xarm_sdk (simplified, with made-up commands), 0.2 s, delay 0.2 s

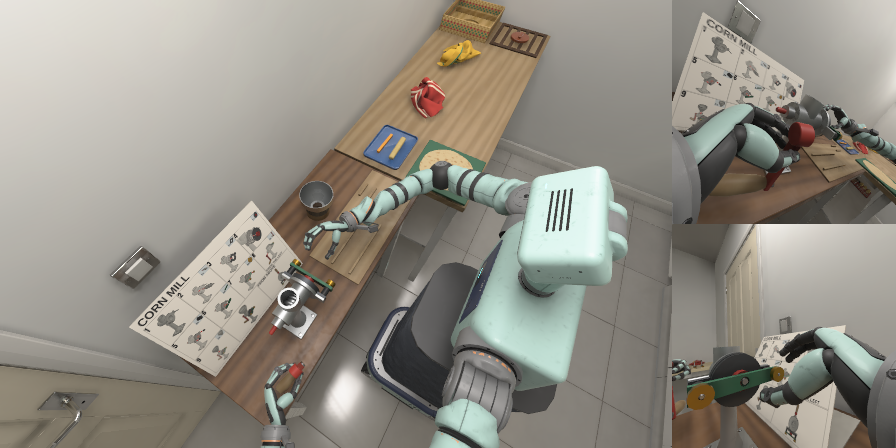R 488 97 192, -8 93 -36, 77 29 57, 52, tips 12 7 104, 18 72 105, 3 72 105. L 366 384 164, -11 -97 -20, -99 13 -7, 12, tips 12 -26 104, 22 -50 105, 3 -52 105. Base. Camera 244 391 982, 27 -43 -86, -85 -53 0
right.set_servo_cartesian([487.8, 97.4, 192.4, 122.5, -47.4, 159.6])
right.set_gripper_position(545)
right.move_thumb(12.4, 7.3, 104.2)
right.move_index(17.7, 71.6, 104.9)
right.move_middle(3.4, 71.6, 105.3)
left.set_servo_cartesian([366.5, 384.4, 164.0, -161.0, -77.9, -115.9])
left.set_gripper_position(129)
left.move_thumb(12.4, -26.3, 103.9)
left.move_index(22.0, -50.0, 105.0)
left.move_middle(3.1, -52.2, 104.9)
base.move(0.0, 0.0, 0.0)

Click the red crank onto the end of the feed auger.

right.set_servo_cartesian([495.5, 150.0, 191.1, 118.3, -47.1, 162.0])
right.set_gripper_position(547)
right.move_thumb(12.5, 7.2, 104.2)
right.move_index(17.7, 71.7, 104.9)
right.move_middle(3.5, 71.7, 105.3)
left.set_servo_cartesian([456.5, 389.7, 150.0, -176.7, -76.3, -92.8])
left.set_gripper_position(0)
left.move_thumb(18.4, -51.3, 93.4)
left.move_index(17.0, -33.4, 97.6)
left.move_middle(3.9, -44.6, 101.3)
